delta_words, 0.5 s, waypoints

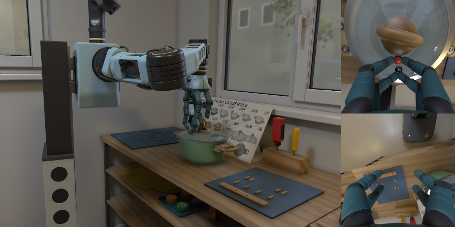R 95 157 971, 0 100 0, -37 0 93, 65, tips 19 -41 131, 19 40 131, -19 40 131, -19 -40 131. L 112 293 1282, 7 100 5, 58 0 -81, 11, tips 19 13 130, 19 -14 131, -19 -5 127, -19 6 127. Base. Camera 446, 0 16 99, 100 -1 0

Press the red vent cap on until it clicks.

R right 0 tipaway 0t500500500i500500500m500500500r500500500 L left 15 up 20 near 11 tipnear 1 tipleft 2 close 11t500487495i500521490m500510495r500489495 B500500500
